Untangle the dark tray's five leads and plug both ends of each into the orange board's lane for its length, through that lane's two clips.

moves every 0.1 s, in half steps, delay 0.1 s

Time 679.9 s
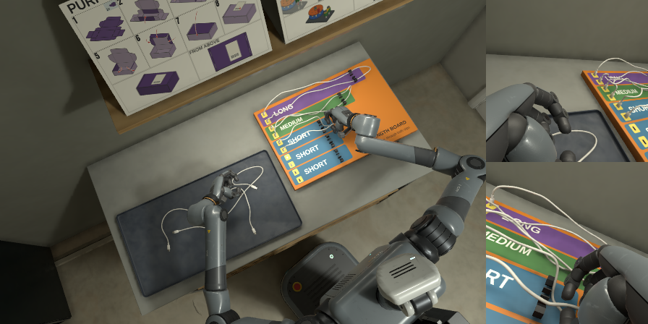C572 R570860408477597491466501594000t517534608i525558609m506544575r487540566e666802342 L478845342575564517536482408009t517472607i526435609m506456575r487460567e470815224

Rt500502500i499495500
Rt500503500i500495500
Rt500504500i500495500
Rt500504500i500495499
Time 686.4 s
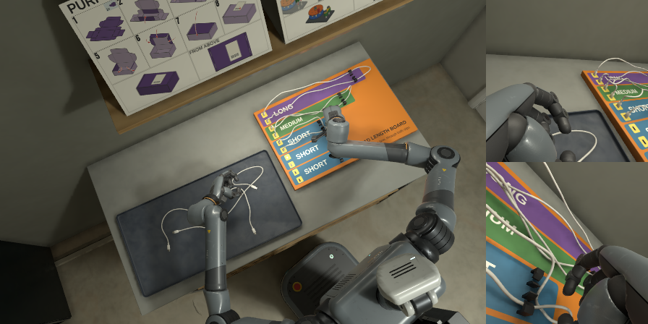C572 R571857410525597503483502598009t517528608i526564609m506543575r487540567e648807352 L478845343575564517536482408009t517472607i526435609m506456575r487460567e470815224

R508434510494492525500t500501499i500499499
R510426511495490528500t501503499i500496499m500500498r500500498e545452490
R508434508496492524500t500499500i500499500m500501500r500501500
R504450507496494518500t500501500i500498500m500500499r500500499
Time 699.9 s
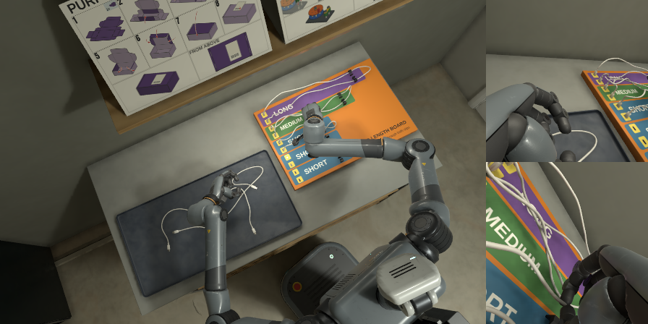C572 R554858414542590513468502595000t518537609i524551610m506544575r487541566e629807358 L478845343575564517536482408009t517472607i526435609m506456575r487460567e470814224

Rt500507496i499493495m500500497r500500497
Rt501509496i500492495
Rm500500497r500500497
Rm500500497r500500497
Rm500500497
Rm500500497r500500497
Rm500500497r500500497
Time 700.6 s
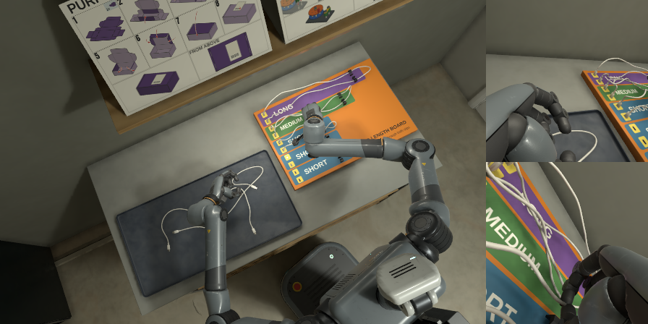C572 R554858414542590513468502595000t518538608i524550609m506544569r487541561e629807358 L478845343575564517536482408009t517472607i526435609m506456575r487460567e470814224

R500500498500500502500m500500497
R503504497498502510500m500500497r500501498
R505510495494504517500m500500497r500501498
R508514492492506525500
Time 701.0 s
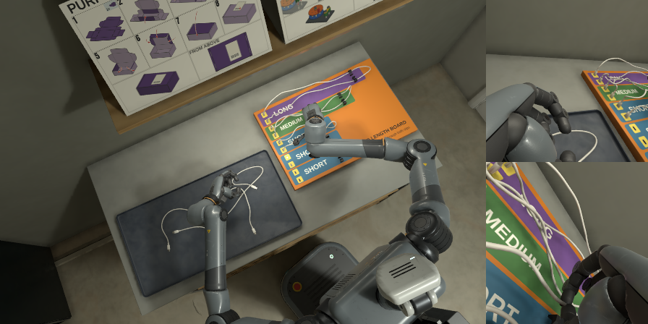C572 R554859413537592511469501595000t518538608i524550609m506544566r487541558e630807358 L477845343575564517536482408009t517472607i526435609m506456575r487460567e470814224

R511514490491508529500m500501498r500501499
R509512490492508525500
R506508493493506519500r500501499
hold
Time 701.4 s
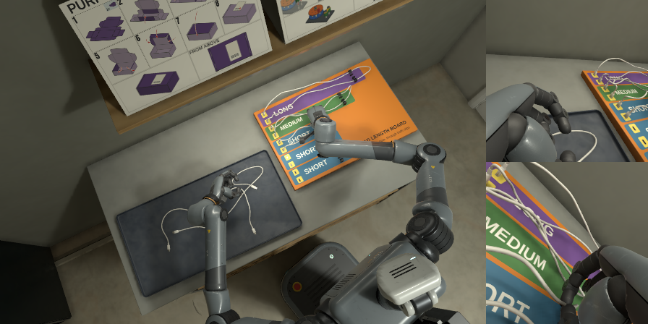C572 R555862411520598504474501597000t518539608i524550609m506545563r487542557e638809355 L478844343575564517536482408009t517472607i526435609m506456575r487460567e470814224

hold
R500500500
hold
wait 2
R502496500501508502500
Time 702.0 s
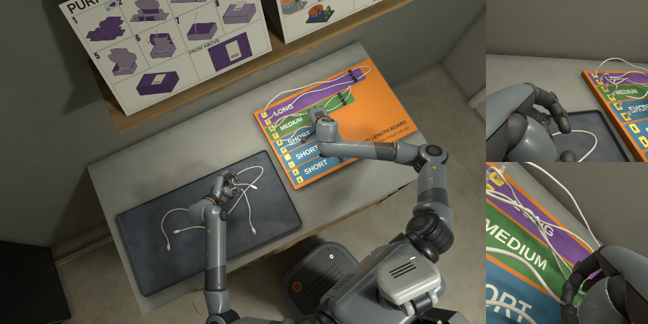C572 R556863411518598503474502597000t518539608i524550609m506545563r486543556e639809355 L478845343575564517536482408009t517472607i526435609m506456575r487460567e470814224

R502494499501520504500
R501492496499528506500
R503492497499534506500
R505496497499536504500e479508503
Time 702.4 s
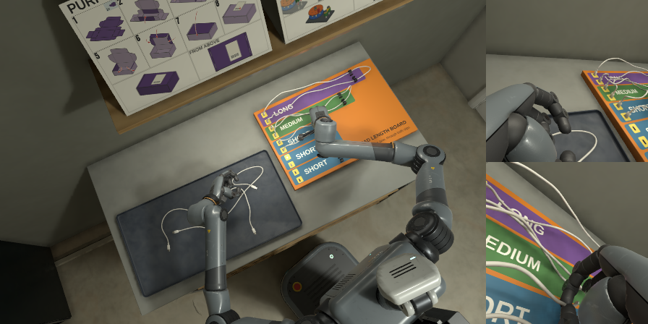C572 R556861410514599500490501600000t518539608i524550609m506545563r486543556e638810354 L478845343575564517536482408009t517472607i526435609m506456575r487460567e470814224

R503500497500538502500
R503502497501536502500
R503504497501534502500
R503502497500526502500
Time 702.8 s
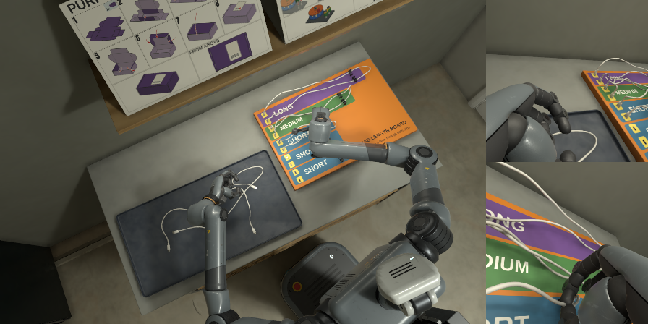C572 R556861409512599497515501599000t518539608i524550609m506545563r486543556e633813354 L477845343575564517536482408009t517472607i526435609m506456575r487460567e470815223

R502500499500518502500
hold
hold
R491498496499494498500
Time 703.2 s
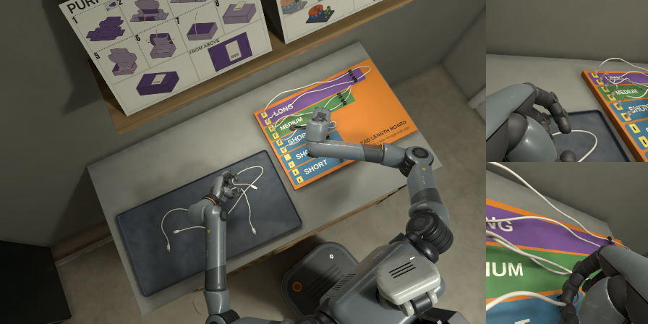C572 R557862409510599495529502596000t518539608i524550609m506545563r486543556e630815354 L477845343575564517536482408009t517472607i526435609m506456575r487460567e470815223

R481498491499486496500
R478500491499482494500
R477502493500482492500
R477506494500482492500
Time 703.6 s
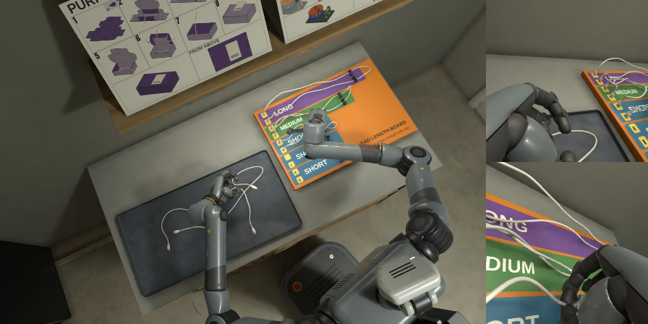C572 R553861408514599496519501598000t518539608i524550609m506545563r486543556e628815355 L478845343575564517536482408009t517472607i526435609m506456575r487460567e470815224

R479508495497484493500
R481508493499486494500
R483506494499488494500
R490504498499492498500
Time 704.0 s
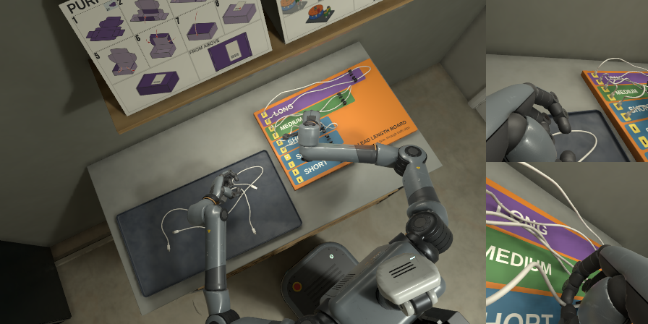C572 R549863406520598497508501600000t518539608i524550609m506545563r486543556e625814355 L478845343575564517536482408009t517472607i526435609m506456575r487460567e470815224

R496502499500496500500
hold
hold
R500504498500500508500
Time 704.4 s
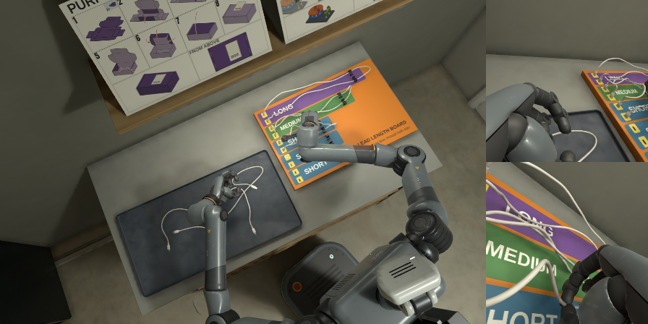C572 R548864406521598497505501600000t518539608i524550609m506545563r486543556e624814355 L478845343575564517536482408009t517472607i526435609m506456575r487460567e470815224

R503508497500500518500e530500497
R505512495500500525500
R505514497502502527500
R503512497501502523500
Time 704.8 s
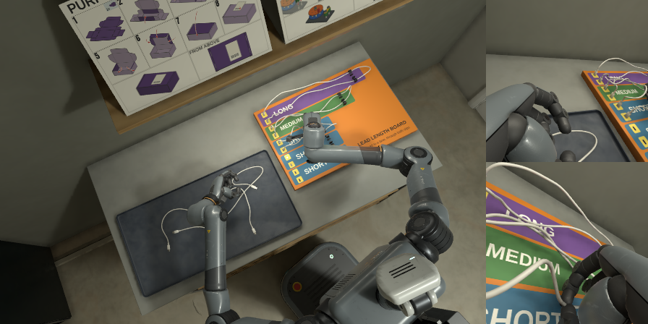C572 R548866406507600498505502600000t518539608i524550609m506545563r486543556e629815354 L478845343575564517536482408009t517472607i526435609m506456575r487460567e470815223

R501510496500500516500
hold
R500502500501500502500
hold
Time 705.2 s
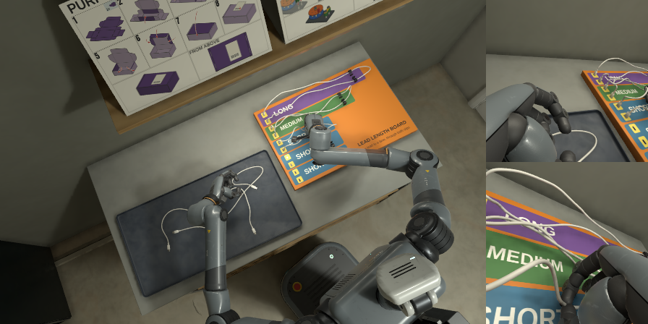C572 R548867405497600499505502600000t518539608i524550609m506545563r486543556e635816352 L478845343575564517536482408009t517472607i526435609m506456575r487460567e470815224

hold
R499500498500500508500
R499500498500500518500
R499502496500500525500
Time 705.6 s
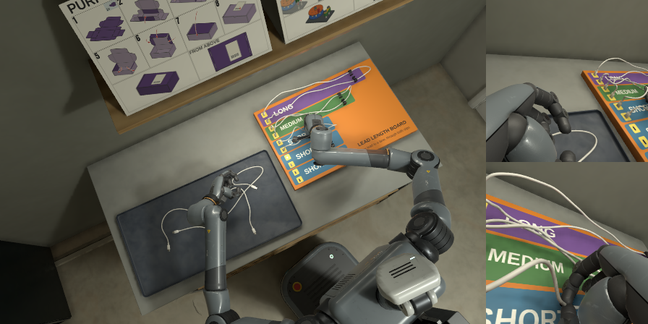C572 R547868405492600499505501600000t518539608i524550609m506545563r486543556e636817352 L477845343575564517536482408009t517472607i526435609m506456575r487460567e470815223

R497500495501500529500
R497500495502500525500
R497500497502500519500
hold
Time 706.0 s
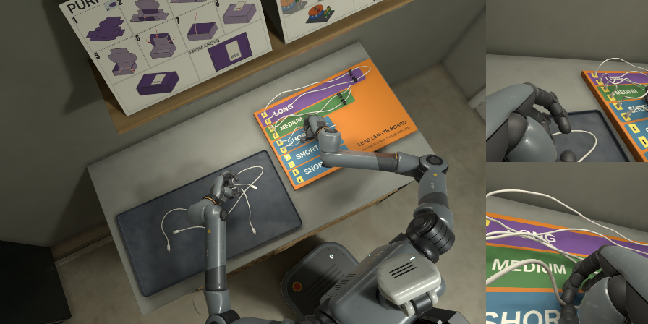C572 R546868404474597500505501600000t518539608i524550609m506545563r486543556e643818348 L478844343575564517536482408009t517472607i526435609m506456575r487460567e470815224

hold
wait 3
R500502498
hold
R500502500
